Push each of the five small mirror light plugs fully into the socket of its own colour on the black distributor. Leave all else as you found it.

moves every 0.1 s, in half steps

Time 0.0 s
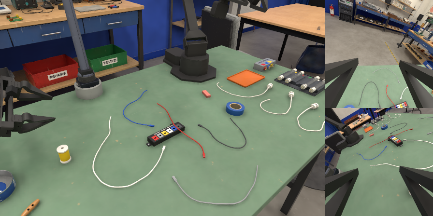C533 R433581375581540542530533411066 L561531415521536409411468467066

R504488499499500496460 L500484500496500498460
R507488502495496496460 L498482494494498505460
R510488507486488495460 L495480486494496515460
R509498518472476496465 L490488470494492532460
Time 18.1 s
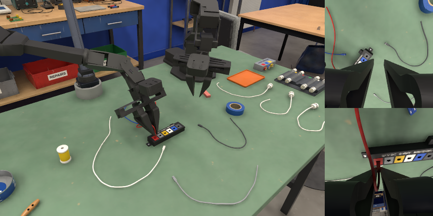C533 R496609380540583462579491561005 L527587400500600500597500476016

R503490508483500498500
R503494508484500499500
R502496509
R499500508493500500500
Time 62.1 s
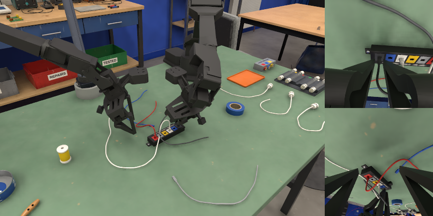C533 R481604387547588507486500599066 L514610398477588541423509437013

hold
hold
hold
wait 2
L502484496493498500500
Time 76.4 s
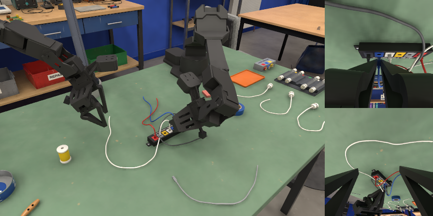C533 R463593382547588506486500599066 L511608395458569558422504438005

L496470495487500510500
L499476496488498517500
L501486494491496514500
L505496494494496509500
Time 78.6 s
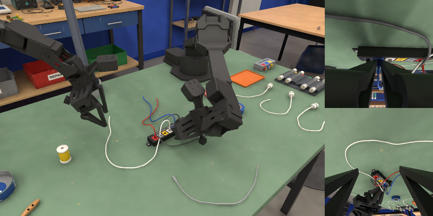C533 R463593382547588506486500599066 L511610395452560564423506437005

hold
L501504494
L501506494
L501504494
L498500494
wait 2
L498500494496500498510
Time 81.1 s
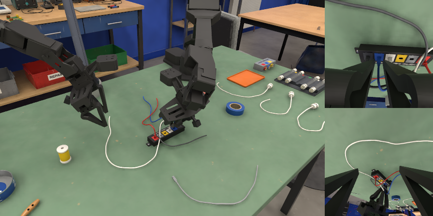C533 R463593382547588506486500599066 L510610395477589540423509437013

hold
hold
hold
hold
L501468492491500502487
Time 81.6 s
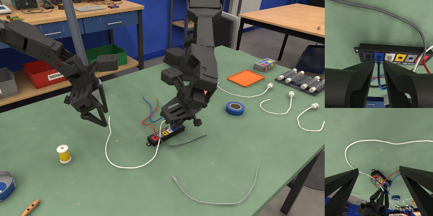C533 R464593382547588506486500599066 L510610395475589539424507435013

hold
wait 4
L502488496496500501500
L504504499499502498500
L504510499
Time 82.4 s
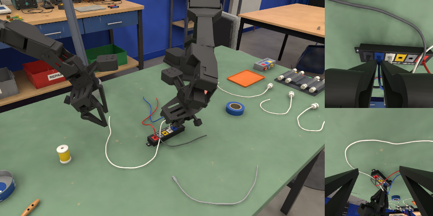C533 R464593382547588506486500599066 L510609395475589538424506436005

L504514499
L506518501499502496500
L506518501
L508516501
hold
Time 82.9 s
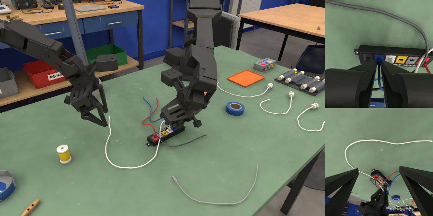C533 R464593382547588506486500599066 L510611395476589538424507436005

L506508501
L503502500499500498500
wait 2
L503502500499500498510
L503502500499500498508
L502498499
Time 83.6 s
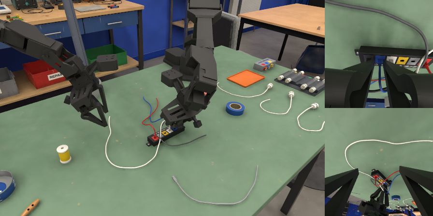C533 R464593382547588506486500599066 L510611396476589539424507436013

hold
L500494497498500501500
L498478491494500502500
L496460485490500503500
L495456484488500504500
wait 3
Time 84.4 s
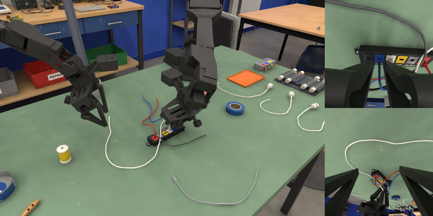C533 R464593382547588506486500599066 L510610395476589538424507436013

R510474497497506490460 L501464484491498502500
R510464490495512486460 L504468482493498500500
R517454480490520480460 L511456477494498499500
R521442472487528472468 L515442466
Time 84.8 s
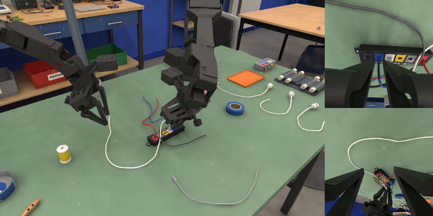C533 R464593380549587502493502600043 L510609395476589538424507436013

R531424467485532464500 L515424449486500498500
R534412472487532455500 L511412427472502493500
R537404483490526450500 L501404397450504487500
R537402493493520448500 L491402370430506480500
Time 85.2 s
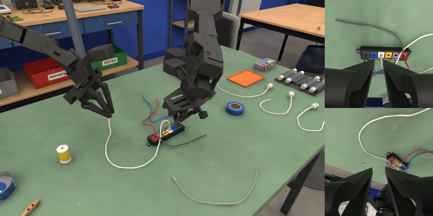C533 R469585375563576485515507599020 L513599386479593529423503436013

R535406507499512448500 L475410352415510473500
R529412519503506453500 L463424346409516465500
R521424522503500463500 L457462365417522459500
R512436519503496473500 L458502389432526456500
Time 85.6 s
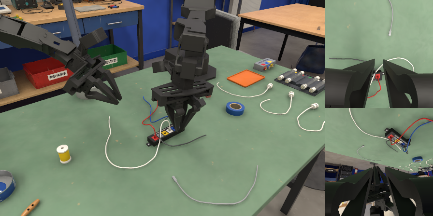C533 R474577375576562481524501597020 L510590366494600493419491442013

R507450512501496482500 L464536425450526460500
L474558452468524467500
L487562475483518478500
L495556486492510486500
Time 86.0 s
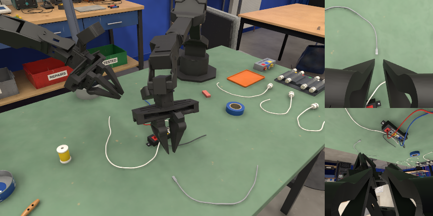C533 R475574377580557482523499597020 L505599354513593467410497457013

L506538491
L511520492495500496500
L510504493
L508494494496498501500
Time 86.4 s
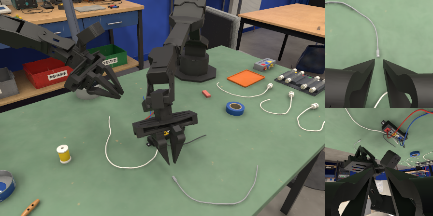C533 R475574377580557482523499597020 L506606353516593466409500458013

hold
hold
L506486488496494501503
L504486482494492502500
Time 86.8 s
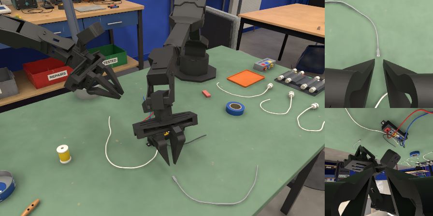C533 R475574377580557482523499597020 L506607353516593466409500458014

L506492478494488502500
L507494475492486503500
L509500476492486503500
L511500477
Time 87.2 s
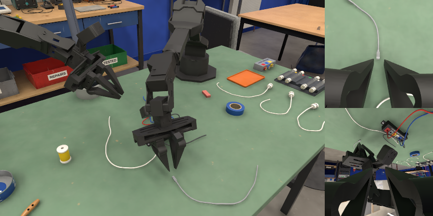C533 R475574377580557482523499597020 L506610352517593467412500453016

L511492477
L509486478491496502500
hold
hold
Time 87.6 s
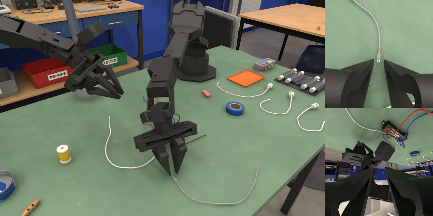C533 R475574377580557482523499597020 L507613351518593467413499451016

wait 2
L505478486494500502500
L502482486
L504492489496500501500
L507498492497500500500
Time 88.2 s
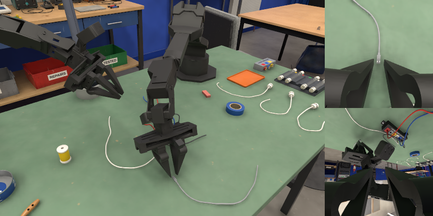C533 R475574377580557482523499597020 L507613351518593467413499451016

L507498492
L507496492
hold
L508490494
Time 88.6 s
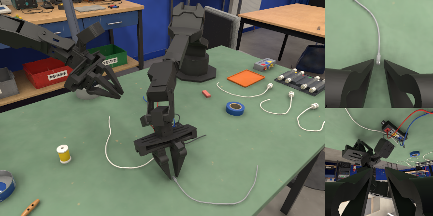C533 R475574377580557482523499597020 L507615351518593467413500451016

hold
hold
L506486495
L504486495496498501500
L505490496
L505494496
L505494496498498501500
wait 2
L505494496498498501484
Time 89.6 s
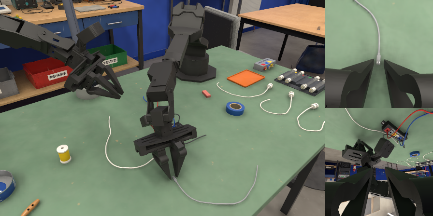C533 R475574377580557482523499597020 L507615351518592466413500451016

hold
hold
hold
hold
hold
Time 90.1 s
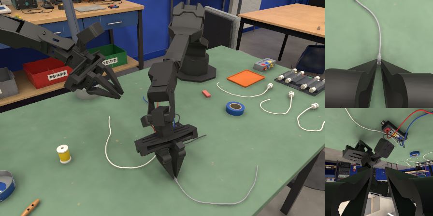C533 R475574377580557482523499597020 L507615351519592467413500451005

L497462490492500503500
L494430482486500505500
L495410476480496507500
L494392472478492511500
L493380470475482521500
L492382476480468530500
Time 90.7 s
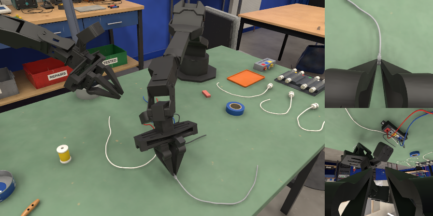C533 R475574377580557482523499597020 L506610349517592464415495448005

L496396488487452542500
L499410498494438549500
L497422510502428556500
L495430516507424557500
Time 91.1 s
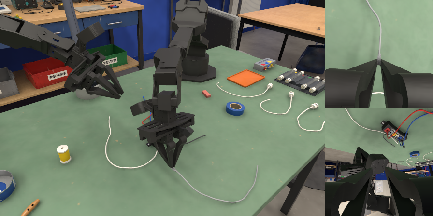C533 R475574377580557482523499597020 L505605351507595469438479424005

L491438524513422558500
L486444528518422554500
L483444530522424553500
L482444533525424551500
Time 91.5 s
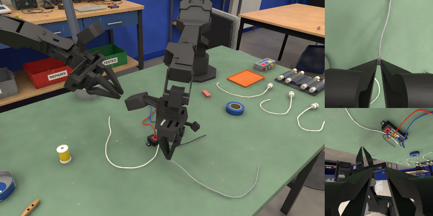C533 R475574377580557482523499597020 L504604356492598480478478405005

L482440533529426549500
L485438534533426548500
L485438534538428544500
L483438535541430542500
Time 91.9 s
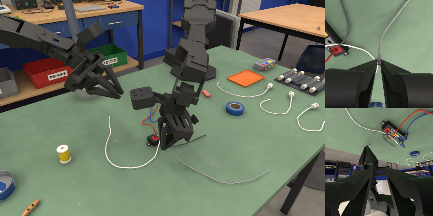C533 R475574377580557482523499597020 L500603363471596495529503404005

L483434535544432539500
L482432536547434540500
L483430535550434537500
L486428535552436536500
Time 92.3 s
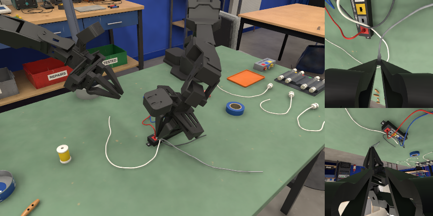C533 R475574377580557482523499597020 L497599369453588508558538428005

L486428535555440534500
L486426535559442533500
L488424534564446532500
L491422532563450531500
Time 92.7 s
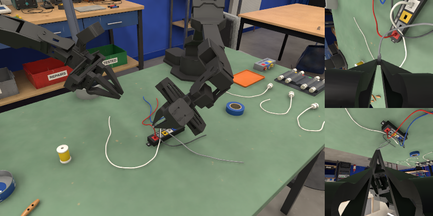C533 R475574377580557482523499597020 L494595375435573519568568471005

L495432521542464523500
L498442511521480515500
hold
hold
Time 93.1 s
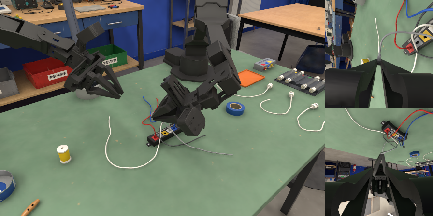C533 R475574377580557482523499597020 L494591378426563523564577497005

hold
L499460508523484511500
L498458517552470519500
L504450522575462524500
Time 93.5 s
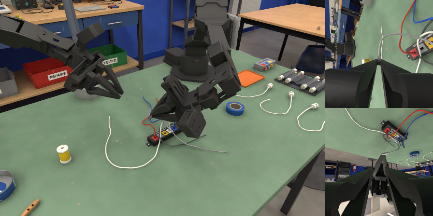C533 R475574377580557482523499597020 L493590380422557525561578511005

R504468505 L510446520582462526500
R517474512 L515444516586464528500
R533478521501500494500 L518442514586468528500
R561482535 L522442509587474530500
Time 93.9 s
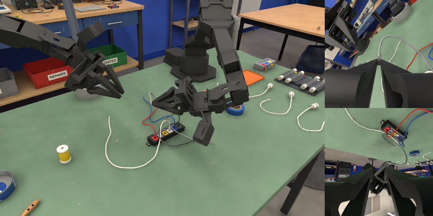C533 R475573377580557482523499597020 L494584383411536529546570554005

R582486546499500496500 L526442505587478530500
R593484545 L533448501587482530500
R597480537 L539452496585486531500
R588472517 L544458492580490530500
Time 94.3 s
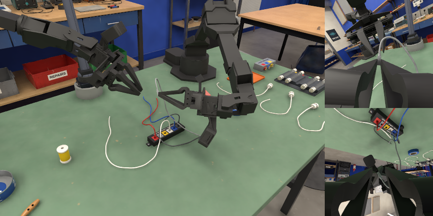C533 R488575384580557481523500597020 L498577384404503528528533590005

R574466500 L544464489571494529500
R557462493 L538470491552496523500
R543464488 L528476494536498518500
L518482497518498511500
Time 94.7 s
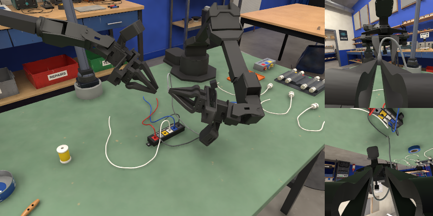C533 R497574384580557482522500597020 L503574383404482523523503597005

hold
R511470494
hold
hold
R510468493497500492500
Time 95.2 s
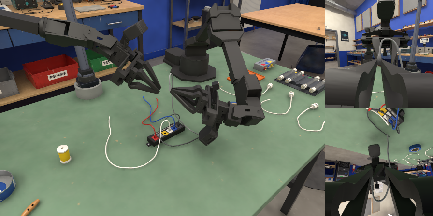C533 R498574384580558482523500597020 L504573383405479523523500597005

R512464489496498491500
R515462484493496490500
R519460478490494487500
R521458475488494487500
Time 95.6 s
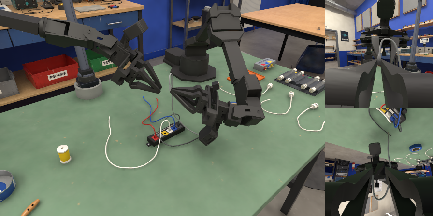C533 R499573383580556482521502598020 L504573383405479523523500597005

R518458474488494487500
R517460480
R514462485493496490500
hold
